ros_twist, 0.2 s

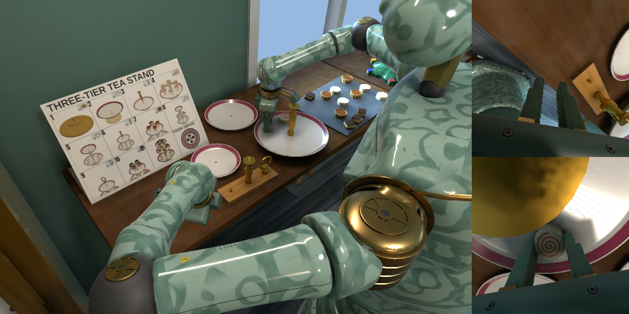R 506 -282 56, -1 -1 -100, -32 95 0, 35. L 442 142 85, 14 -39 -91, 31 -85 42, 18. Base. Camera 87 555 752, 41 -62 -67, -84 -55 0

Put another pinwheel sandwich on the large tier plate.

right_twist: {linear: {x: -0.002, y: -0.001, z: -0.001}, angular: {x: 0.00, y: 0.00, z: 0.00}}
right_gripper: {position: 0.057}
left_twist: {linear: {x: 0.000, y: 0.000, z: 0.000}, angular: {x: 0.00, y: 0.00, z: 0.00}}
left_gripper: {position: 0.018}
cmd_vel: {linear: {x: 0.000, y: 0.000}, angular: {z: 0.00}}
